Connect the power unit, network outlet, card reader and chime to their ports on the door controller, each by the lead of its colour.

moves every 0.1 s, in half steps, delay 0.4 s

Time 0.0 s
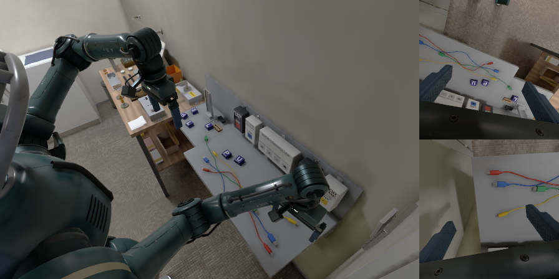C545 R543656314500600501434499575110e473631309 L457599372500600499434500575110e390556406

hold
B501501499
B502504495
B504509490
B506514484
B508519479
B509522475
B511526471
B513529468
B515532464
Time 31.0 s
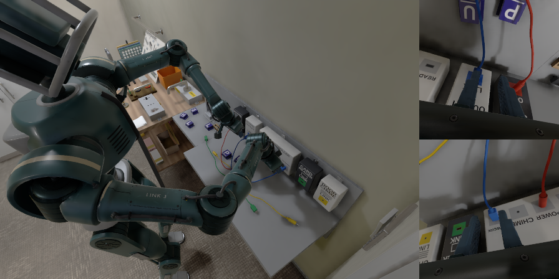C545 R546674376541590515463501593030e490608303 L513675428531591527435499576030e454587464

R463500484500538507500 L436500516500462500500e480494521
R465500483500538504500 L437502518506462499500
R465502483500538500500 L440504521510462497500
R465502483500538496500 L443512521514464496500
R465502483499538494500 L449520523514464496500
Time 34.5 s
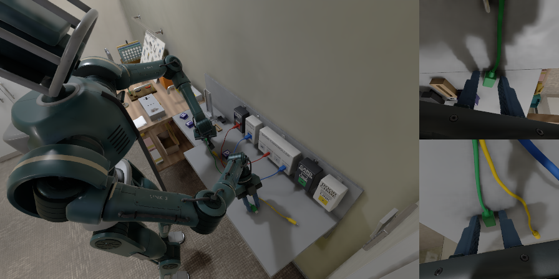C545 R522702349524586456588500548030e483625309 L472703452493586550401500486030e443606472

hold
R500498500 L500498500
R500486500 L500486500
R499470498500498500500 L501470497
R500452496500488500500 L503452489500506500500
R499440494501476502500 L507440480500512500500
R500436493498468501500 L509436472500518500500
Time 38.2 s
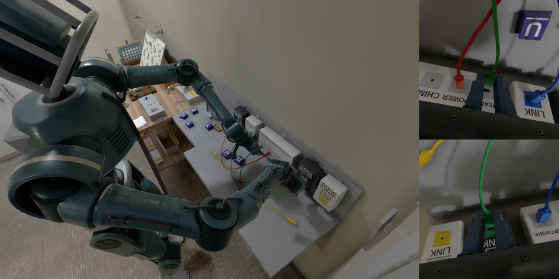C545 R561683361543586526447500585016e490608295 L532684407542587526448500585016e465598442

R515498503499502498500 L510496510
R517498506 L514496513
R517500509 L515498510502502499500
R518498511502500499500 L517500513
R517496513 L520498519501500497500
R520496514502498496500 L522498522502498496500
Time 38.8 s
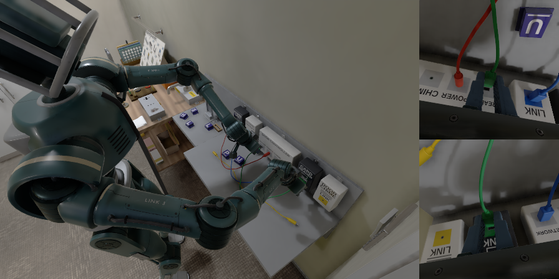C545 R563683361544586526448501585016e490608297 L534684408543586526448501585016e465598442

R520496514503498494500 L524498525504496495500
R517496513
hold
hold
R507496505501500497500 L509498511502498496500
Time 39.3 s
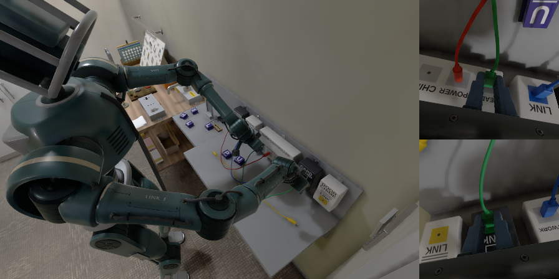C545 R566683363543586526448501585016e490609302 L537684410543586526448501586016e465599441

R500498500500500500514 L501500502502500499514
R500500500 L500500500500500500500
hold
hold
R499496498 L499498498
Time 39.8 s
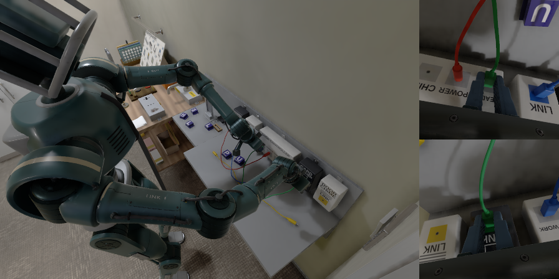C545 R566683363544586526447501585016e490609302 L537684410543586526448501585016e465599442

R494488494500502500500 L493490495
R488476491500504500500 L484476493500498500500
R478464485500510500500 L474462492500492500500
R472460479500516500497e502466455 L466458494500486500497
R471470473500526500500e501468462 L456470507500476500500
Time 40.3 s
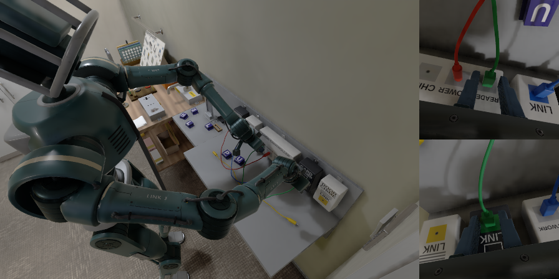C545 R566682362544586526448501585030e490609300 L536683410543587526448501585030e465598442

R472486472501532502500 L449486520500468500500
R472496472501536502500 L447498528500464500500
R475498473500538500500 L450500529500462500500
R477500472500538500500 L450502529500462500500
R476502475501538502500 L447502528500462500500
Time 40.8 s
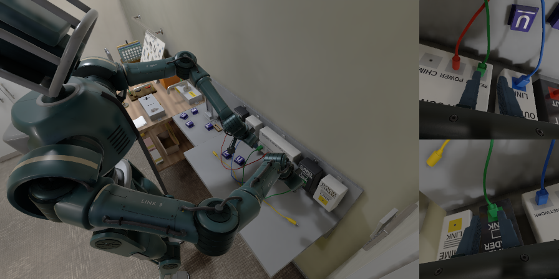C545 R559674356548586518464501593027e490602290 L526675411538586532435501576027e464592446

R478504474501538502500 L445502529500462500500
R479506475500538500500e500498500 L447500528500462500500
R483514475500538500500 L447500528501464502500
R490522478498538501500 L446502527499464503500
R495532480499538503500 L446502527498462501500
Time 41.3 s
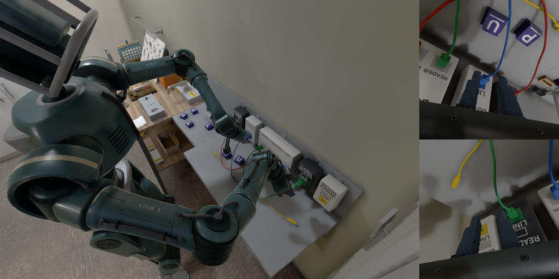C545 R552674349551586501498500600027e490602287 L512675419526586544413501549027e462593451

R499538482500536500500 L446500527500462500500
R501540481500536500500 L448500526500462500500
R502542483500538500500 L448502526500462500500
R503544485500538500500 L451506524500462500500
R504544486500534500500 L454510520500464500500
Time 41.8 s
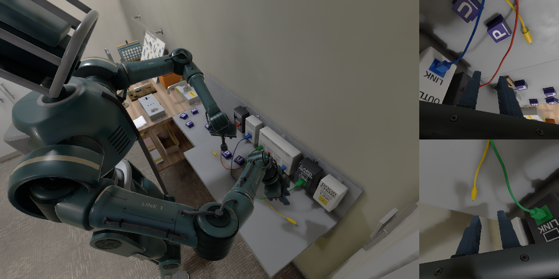C545 R550679344548586485529501596027e490605290 L499675425511587549402501520027e459594456

R505536488500526500500 L458518515501464502500
R502524492500518500500 L464526509499462503500
R501510497502510499500 L471536503500462500500
L480546498500464500500
R500500500500500500500 L489556488500466500500
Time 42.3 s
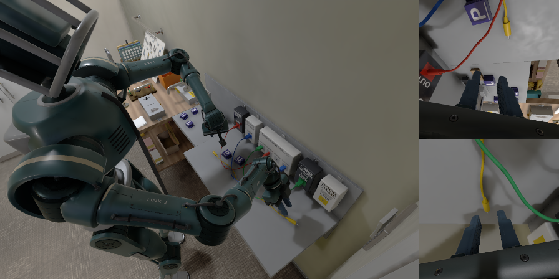C545 R551691340540586470559501581027e489613299 L486677431494587550401501486027e455596462

L495560484500468500500
L498548485500476500500
L498532489499484498500
L500514496499492498500
hold
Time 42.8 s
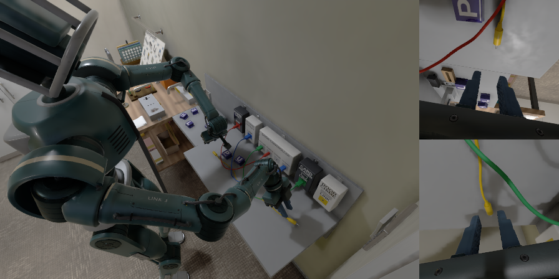C545 R551693339539586468564500577027e488615302 L480688431477586545411500453027e454604461

hold
L500500500
R502502499 L502502499
R508510493 L505510493
R514520488e498504508 L510520485
R518530483e496508514 L514530480499502503500
R520536482 L514536480
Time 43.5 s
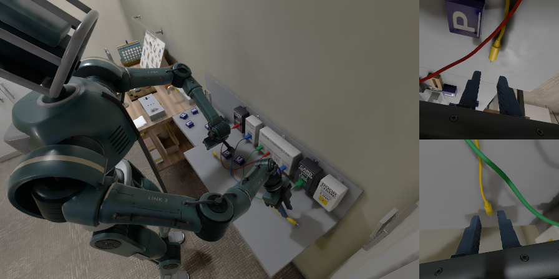C545 R551693339539586468564500577027e488615302 L480694429473587542417501444027e454609458

R514534485 L512532484
R507524492 L507524492
R502512496 L502512496
L501504497
hold
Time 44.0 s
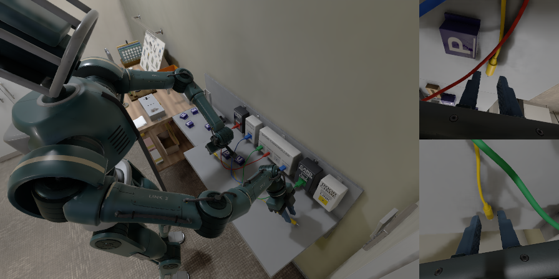C545 R555700335538587468564500577027e487619306 L483701424472586542417499445027e457615450

R500500500500498500473 L500500500500500500473
hold
R502500499500500500500
hold
R500498500 L500498500
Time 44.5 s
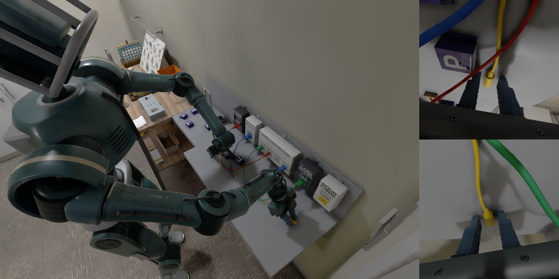C545 R556702335539587468564500577027e486620307 L484703424472587542416499445027e457616449

R498486501 L500486500
R500470500501498502500 L501470497499502498500
R496452498504492507500 L505452488494508494500
R491440496506484515500 L508440477489516488500e501454530
R488436495508480518500 L509436467485524486500
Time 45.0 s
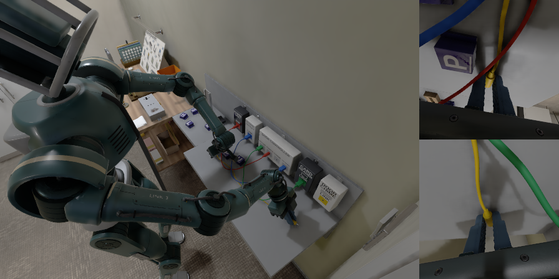C545 R556702335539587468563500577012e486619306 L484703424472587542416499445013e457615449

R486440492508476521500 L510440462483528487500
R484448488505476520500 L514448457486532487500
R483456487503476517500e501466458 L519454452489534488500
R479464484500476512500 L522462446491536489500
R479470480498476508500 L525468444495536491500
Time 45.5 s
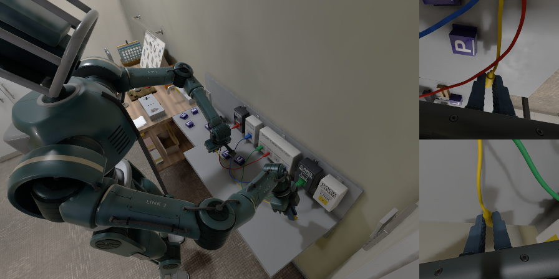C545 R554689334534591475555502583012e489612295 L485691419483591538411502455013e457606455

R479476480498478504500 L527474443498536492500
R479480480497480502500 L529478442499536491500
R478482478496480500500 L529482439502538492500
R480484477495478499500 L531484438502538492500
R481486479495478499500 L531484443501536490500
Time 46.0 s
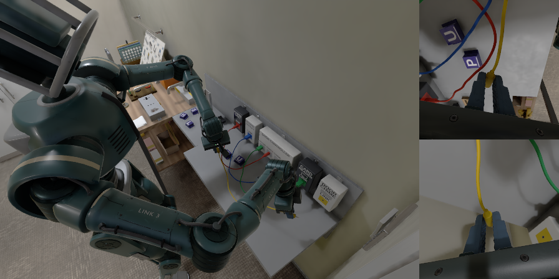C545 R549678330526595484534507594012e489604284 L490679406504595531402509484013e459600454

R486488483495478499500 L534486448501536490500
R497488490495476496500 L539488452501538490500
R507490496495474496500 L546490460501536490500
R518492503494472494500 L555492471503536489500
R530496512495470491500 L561496481503536489500
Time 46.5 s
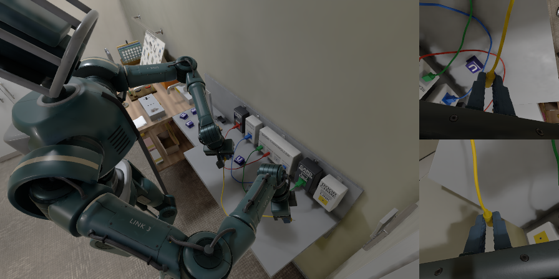C545 R543673324530594485515510598012e486601273 L498674391521594527403517518013e465597444

R544500523496468489500e507498517 L569498492505536488500
R554504529495466487500e514496529 L574500501504534486500
R561504534495464487500 L577504509504532486500
R564504539496464486500 L577506513504530486500
R564506539499464487500 L577506513502530487500
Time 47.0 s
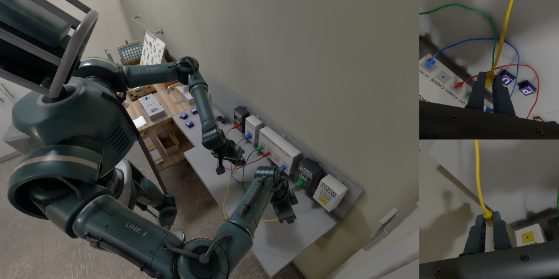C545 R546671324537592489491515598012e485599271 L511672381538590519417524550013e467594437

R563514537499466487500 L574514513502530487500
R553532532498472489500 L563534512500524488500
R541550527500480493500 L545550511498518492500
R526550517500488496500 L528548509498510497500
R514536508 L513536506499504498500
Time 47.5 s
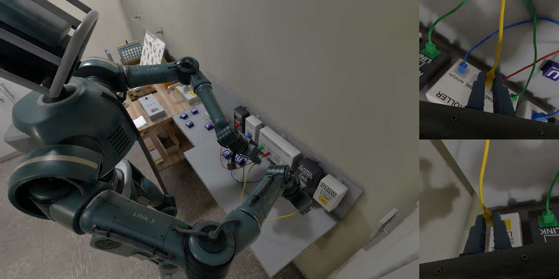C545 R564673334551586502459522589012e489602282 L533673383554584508440532574013e467596437

R504518502500498500500 L504520502500502500500
R500508500
hold
hold
R508498502 L506500506
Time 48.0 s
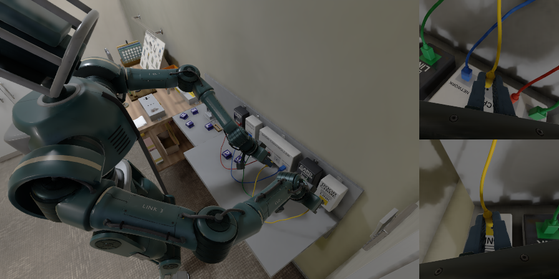C545 R572683339554584508449525582012e489608290 L543683386558581500451535580013e466603435

R514496504 L511502512
R516496507 L514502513
R516498507 L514500513
R517500509 L515498510500502500500
R519500510 L519500512
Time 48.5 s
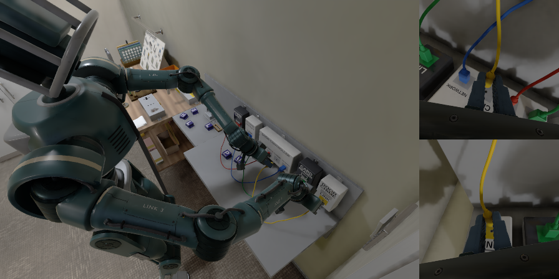C545 R573683339554584509449524582012e489609291 L543683386558581500451535580013e466603435

R517498513502498499500 L519500517502498499500
R516498516502498496500 L519500521
R514496517 L518500524502496496500
R514496517502496496500 L519500526
L518500527505496497500
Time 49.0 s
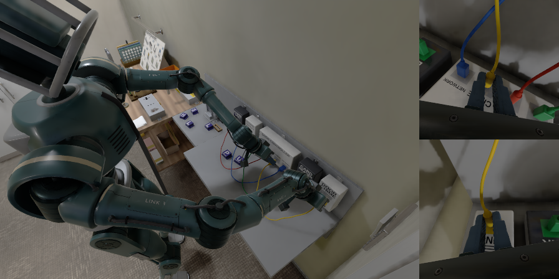C545 R577683342553584509449524582012e490610299 L548684389558581500452535581013e466603434

hold
hold
R504496507502500496500 L509500511502498499500
R500498500502500499514 L501502502500500500514
R500500500500500500500 L500502500
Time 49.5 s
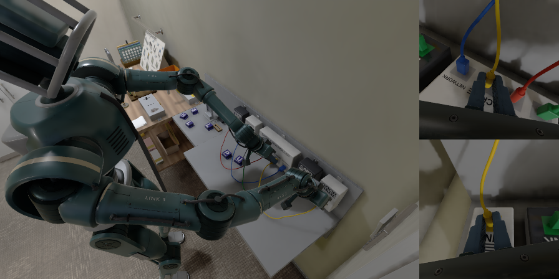C545 R579683342553584509448524582012e489611301 L549684390558581500452535580013e466604434

L500502500
hold
R498498497 L499496498
R493488495e503484482 L493486495
R486476492501500502500 L484472493
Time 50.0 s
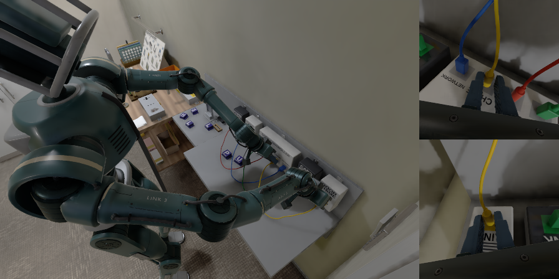C545 R579682343553584509448524582022e490610300 L549684391558582499452535580022e466604435

R472460488 L465456488502500503500
R457450490502500503500 L445446488502500508500
R435450499503502510500 L421446495506502515500
R415458510505502516500 L403454503509502520500e493438536
R404462518504502519500e494464453 L391456508511502524500e492442535
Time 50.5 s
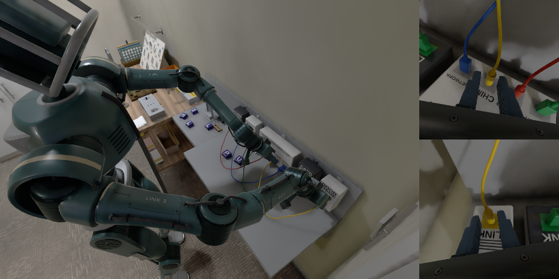C545 R577680342553584509448524582026e490607296 L547681389558581500452535581027e466601436

R400464519504502519500 L388458507512502525500
R398464520504502519500 L388458507511502526500
R396464521504502519500 L388458507510502525500
R396464521504502519500 L393460507510500525500
R399464521506502518500e490480475 L405464507509500523500
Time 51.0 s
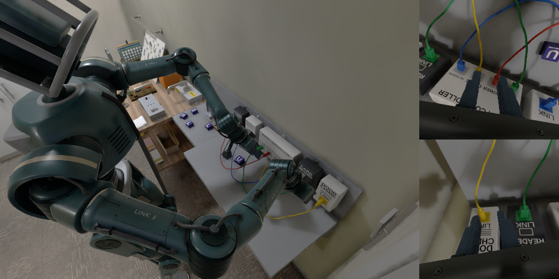C545 R559668342546588511448517583026e489598280 L526668388547588505449523583027e465587445

R406466517506502518500e493482483 L430472506507500517500
R415470517503500517500e496484489 L454482504505498509500
R438480513503500512500 L478494501
R461486509502500508500 L493498500499500503500
R481492504
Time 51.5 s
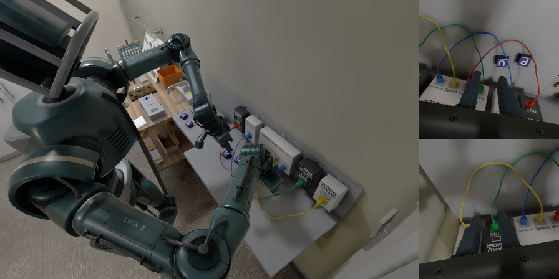C545 R532659347532594513447506585026e486593271 L498657390528595512448504585027e462577451

hold
hold
hold
hold
hold
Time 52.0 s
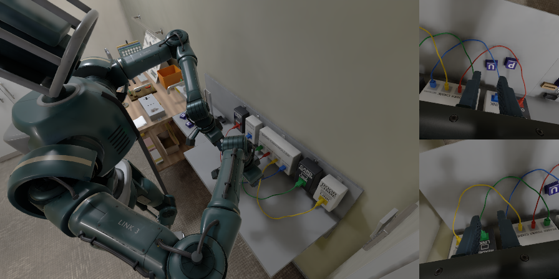C545 R517654349524596515447500585026e485590269 L492655391524596514447501585027e461575452

hold
hold
hold
hold
hold
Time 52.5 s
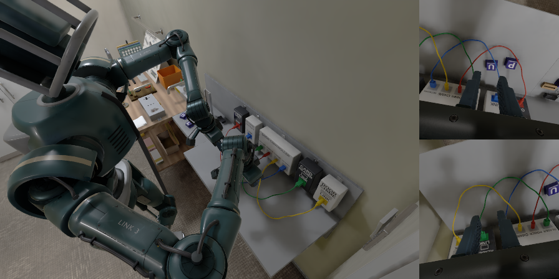C545 R517654349524596515447499585026e485591269 L492655391524596514447501585027e461575452

hold
hold
hold
hold
hold
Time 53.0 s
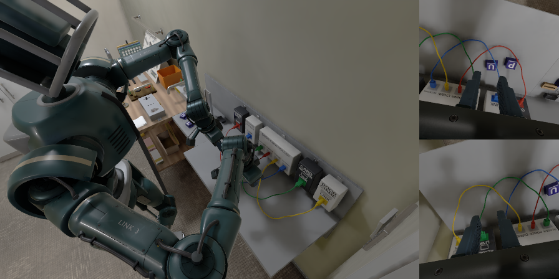C545 R517654349524596515447499585026e485591269 L492655391524596514447501585027e461575452

done
